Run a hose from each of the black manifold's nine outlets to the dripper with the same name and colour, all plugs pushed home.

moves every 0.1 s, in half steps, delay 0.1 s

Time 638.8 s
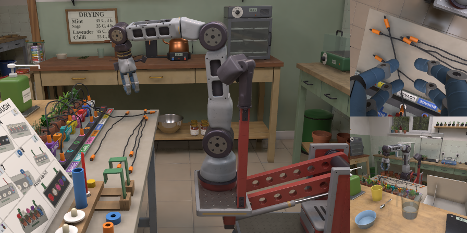C518 R454592626517597519536512408013t518482644i518511643m482510642r482490642e538532593

R551560595521482434500t500495503i500512505m500512505r500488505
R543572586519482438500m500508503
R534580572517484443500
R521576550515488456500r500496501
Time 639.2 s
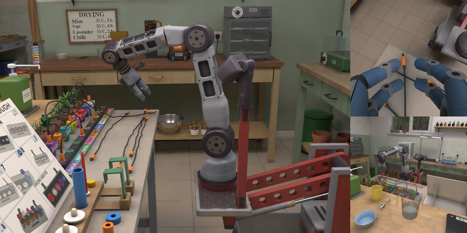C518 R466605646554576536552504414024t518480646i518519647m482519646r482481646e520535598

R510564528511490467500
R502536510508494481500
R498516504
hold
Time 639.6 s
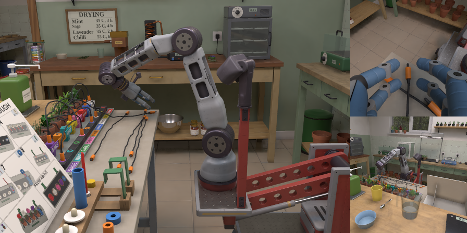C518 R467613650564564543556500417025t518479646i518520647m482520647r482480647e512537600

R500500500
hold
R502502501t500503500i500496500m500496500r500504500
R504506505500498500500t500504500i500494500m500495500r500505500
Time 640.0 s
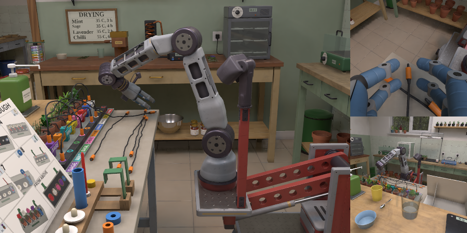C518 R467614650563564543556500417025t518479646i518520647m482520647r482480647e512537600

R506510506500496500500t500504500m500495500r500505500
R509510505500496500500t500501500i500498499m500498499r500501499
R507512504t500508497i500488495m500488495r500512495
R506510506500498500500t500501500i500499500m500499500r500501500
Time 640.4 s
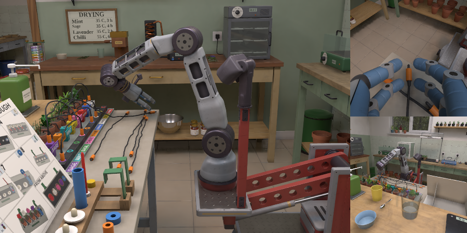C518 R469616651562564544558500418014t518484646i518514646m482514646r482486645e513537600

R504512505500498500500t500503499i500496499m500496499r500504499
R504510502500498500500t500509497i500487495m500487495r500512495
R504514502500498500500t500499501i500501501m500501501r500499501
R504520502i500506502m500505502r500495502
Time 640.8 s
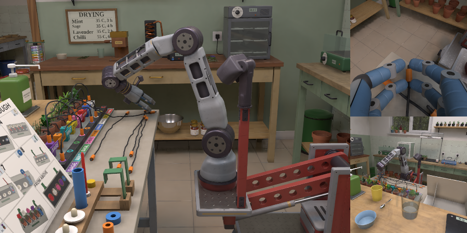C518 R469618651562564545559500419000t518491644i518505643m482506644r482493643e513537600

R503522504m500508503
R503518504
R502512501
hold
